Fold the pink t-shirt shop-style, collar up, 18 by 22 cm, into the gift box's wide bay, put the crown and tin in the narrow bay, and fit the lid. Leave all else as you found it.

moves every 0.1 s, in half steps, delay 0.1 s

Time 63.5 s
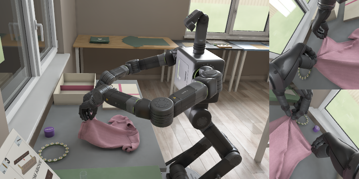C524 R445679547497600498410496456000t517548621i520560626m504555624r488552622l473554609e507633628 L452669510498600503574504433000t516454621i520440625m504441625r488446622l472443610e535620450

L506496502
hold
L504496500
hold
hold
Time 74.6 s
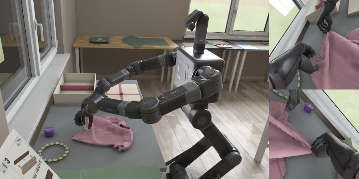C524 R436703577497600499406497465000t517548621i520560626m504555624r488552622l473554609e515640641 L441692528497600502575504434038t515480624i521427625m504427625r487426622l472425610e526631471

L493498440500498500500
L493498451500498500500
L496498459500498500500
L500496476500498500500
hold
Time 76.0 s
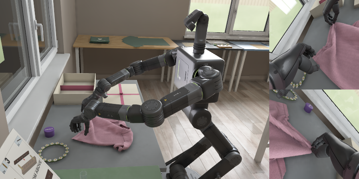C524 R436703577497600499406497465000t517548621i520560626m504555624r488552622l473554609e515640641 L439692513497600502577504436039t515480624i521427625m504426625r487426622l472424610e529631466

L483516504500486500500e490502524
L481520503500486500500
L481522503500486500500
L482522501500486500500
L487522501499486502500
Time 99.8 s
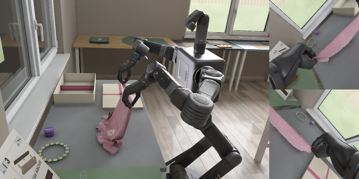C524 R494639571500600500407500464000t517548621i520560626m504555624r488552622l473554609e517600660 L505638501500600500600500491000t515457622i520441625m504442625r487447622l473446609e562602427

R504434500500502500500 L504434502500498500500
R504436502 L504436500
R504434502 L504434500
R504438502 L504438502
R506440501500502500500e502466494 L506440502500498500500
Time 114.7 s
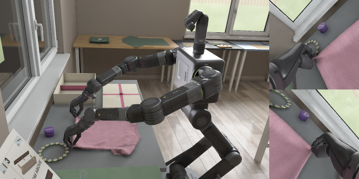C524 R420698565493600498405493469000t517548621i520560626m504555624r488552622l473554609e504627623 L431698494493600500600507496000t515457622i520441625m504442625r487447622l473446609e528628464

R507496499491500526500 L506496496503508523500
R508496497491500526500 L506494496504508521500
R507496499491500526500 L506494496504508521500
R508496497491500526500 L505494498502508520500
R505494498491500526500 L506496496501508522500
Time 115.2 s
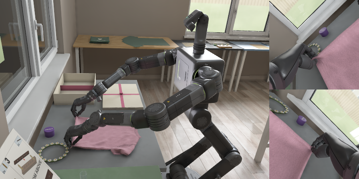C524 R421698565474596492409472470000t517548621i520560626m504555624r488552622l473554609e507632630 L431697493477597503597523490000t515457622i520441625m504442625r487447622l473446609e533631458

R505496498491500526500e523540517 L505494498501508522500
R504498500491500526500 L506498496502508520500
R504498500491500525500 L505498498502508520500i500517493
R504504500495500517500 L505500498503504514500
R502510501 L504500502501502507500
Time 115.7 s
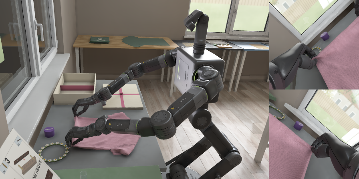C524 R421697564454588485417452473000t517548621i520560626m504555624r488552622l473554609e513642634 L431697493461592506591539484000t516457622i520441625m504442625r487447622l473446609e539638454

R502518501 L501502503
R504524502 L502506501
R504522500
R502516501 L502500501
Rt501512495i500485495m500496499r500501500l500501500
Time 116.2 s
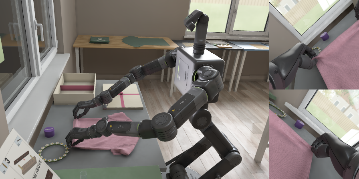C524 R421702564453587485417450473000t517548621i520560626m504555624r488552622l473554609e515647633 L431698493460591507590541484000t516457622i521441626m504442625r487447622l473446609e541640454

R500500500t499498500i501493498m500501500r500505500l500505500 L502500501
R498498499t498487503i501499499m500505501r500508500
R496496498t498487503i500498499m500504501r500506500l500506500
R494494498t498484503i500504500m500508501r500507500l500507500
R493494497t499493501i500503500m500503500r500503500l500504500
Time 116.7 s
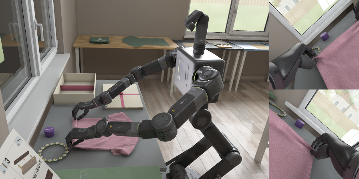C524 R420703564453587485417450473007t515537624i521558625m504559625r488559622l472560609e516648632 L431698493460591507590541484000t516457622i521441626m504442625r487447622l473446609e541640454

R494494498t500492500i500507500m500506500r500506500l500507500
R494496499t500496500i500502500m500501500r500502500l500502500
R494494499t500491500i500506500m500506500r500506500l500506500
R494494498t500494500i500502500m500502500r500503500l500503500
R498492499t500490500i500507500m500506500r500507500l500507500
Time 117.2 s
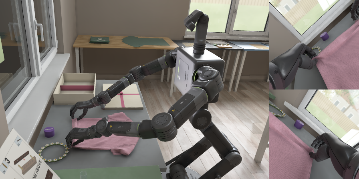C524 R418702563453587485417450473024t515527624i521565625m504566625r488566622l472568609e515647630 L431698493460591507590541484000t516457622i521441626m504442625r487447622l473446609e541640454

R498492499500498500500t500493500i500503500m500502500r500502500l500503500
R500486500502494496500t500492500i500505500m500505500r500504500l500504500
R499478502503490493500t500493500r500503500l500503500
R499468502503488493500t500497500
R500460500504488491500t500501500i500502500m500502500r500502500l500502500
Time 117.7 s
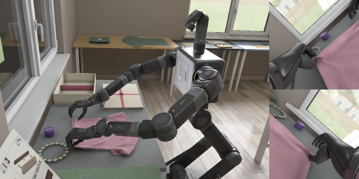C524 R417698563457589483417454468041t515516624i521572625m504572625r488573622l472575609e512641632 L431698493460591507590541484000t516457622i521441626m504442625r487447622l473446609e541640454

R500456500504488491500t500504500
R499456502504488491500t500503500i500502500m500502500r500502500l500502500
R503462499504486491500r500501500
R502468501504488491500
R501480503502492494500
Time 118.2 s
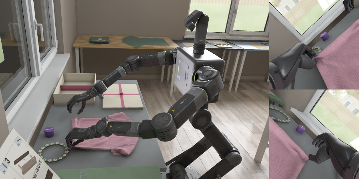C524 R418690563466592482418461458039t515520624i521574625m504574625r488574622l472577609e507626634 L431698493460591507590541484000t516457622i521441626m504442625r487447622l473446609e541640454

R501490503
hold
hold
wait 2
R518494499501492498500e496478505 L502496501499502497500
R535492495504486495500 L502496501500502496500
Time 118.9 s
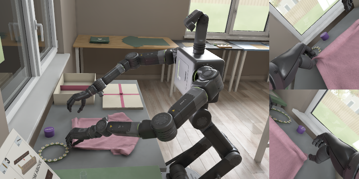C524 R418689563467593482418462456039t515520624i521574625m504574625r488574622l472577609e506624634 L431698493460591507590541484000t516457622i521441626m504442625r487447622l473446609e541640454

R550490496504482495500 L502496501498502495500
R561492496504480495500 L502498501499502493500
R567490496504480495500 L500496500499502493500
R572486494504480495500 L502496501499502493500
R578488492505482493500 L502498501498504495500
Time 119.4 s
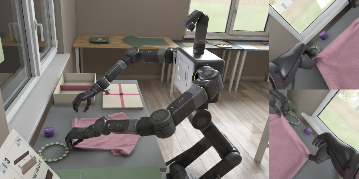C524 R429687562472594481424467444039t515520624i521574625m504574625r488574622l472577609e507617640 L431698493464593507592536482000t516457622i521441625m504442625r487447622l473446609e538636454

R579488493505482493500 L502496501498504495500
R580488491504480495500 L502498501499502493500
R581488489504480495500 L500496500499502493500
R579488489504480495500 L502498501501502494500
R578490486505480493500e500466504 L500496500500502496500m501508496
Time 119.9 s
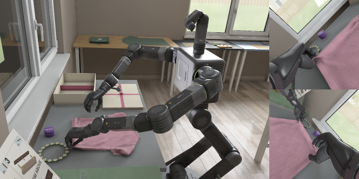C524 R448684560479596481433472431039t515520624i521574625m504574625r488574622l472577609e509611648 L431698493470595506593531480000t516457622i521441625m504442625r487447622l473446609e535631455

R573492484505480493500e500466500 L502498501498502495500e484472511
R570492480504480495500e496468494 L500496500498504495500e482468512
R562492479504482495500e494470489 L502496501499504493500
R554496476504482495500 L503498499499502493500
R548496471504484495500
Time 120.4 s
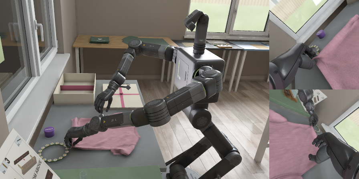C524 R466683556487597482444477420039t515520624i521574625m504574625r488574622l472577609e510604649 L431698493475597506594526477000t516457622i521441625m504442625r487447622l473446609e531624457

R546498464505486498500
R546498455505488498500
R545498446505488498500
R547500438505488498500
R547502433505488498500
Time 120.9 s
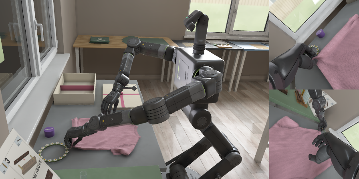C524 R477683546491598484454482413039t515520624i521574625m504574625r488574622l472577609e506601641 L431698493476597506594524477000t516457622i521441625m504442625r487447622l473446609e530623457

R547502427503488497500
R544502423503488497500
R543502421505490498500e484496417
R541502422504490500500e487492414
R539502421504488500500e492492414
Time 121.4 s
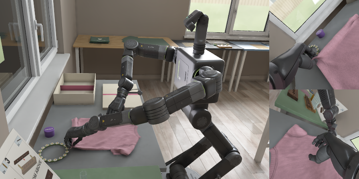C524 R487684528495599488462487408039t515520624i521574625m504574625r488574622l472577609e501601625 L431698493476597506594524477000t516457622i521441625m504442625r487447622l473446609e530623457

R535506426504488500500e496504420
R529504428503488497500e499516432
R528506431503488497500e501528437
R521504437503490499500e503528443
R517506442504490500500e506524446
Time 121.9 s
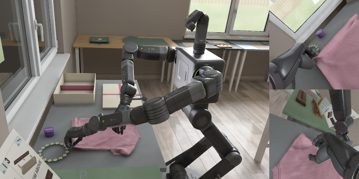C524 R496686508498600492472492404039t515520624i521574625m504574625r488574622l472577609e500604603 L431698493476597506594524477000t516457622i521441625m504442625r487447622l473446609e530623457

R512508448
R509514454503496499500
R508520458e509532458
R507524459502500501500e511546465
R508528462e513558466
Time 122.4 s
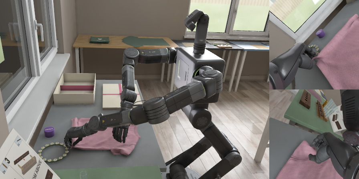C524 R498689496499600495476494403039t515520624i521574625m504574625r488574622l472577609e502608593 L431698493476597506594524477000t516457622i521441625m504442625r487447622l473446609e530623458

R504530465502500501500e515556470
R504526471503500499500e515546470
R504520476e515536476
Re508520486
R503502497
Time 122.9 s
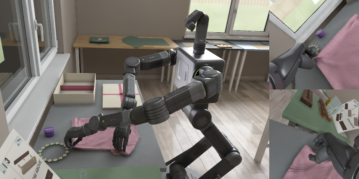C524 R499696488499600497476497403039t515520624i521574625m504574625r488574622l472577609e505620586 L431698493476597506594524477000t516457622i521441625m504442625r487447622l473446609e530623457

hold
hold
hold
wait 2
L505496504
hold
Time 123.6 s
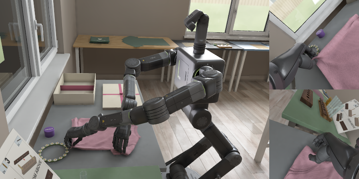C524 R499696487499600497476497403039t515520624i521574625m504574625r488574622l472577609e506621586 L431698493476597506594524477000t516457622i521441625m504442625r487447622l473446609e530623458

hold
R501498503
hold
R502500505500502500500
R504506506503504499500e503514499
R504512506504506500500e505522498
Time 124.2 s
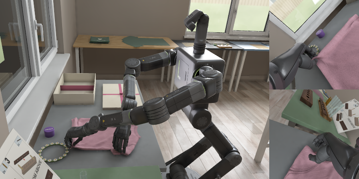C524 R499697487499600497475497403039t515520624i521574625m504574625r488574622l472577609e506622586 L431698493476597506594524477000t516457622i521441625m504442625r487447622l473446609e531623457

R504518506505506498500e508528497
R505518504504506500500e508526497
R506520507504506500500e508528497 L502498501
R505516504503506499500e508526497
R503516503503504499500e509526500
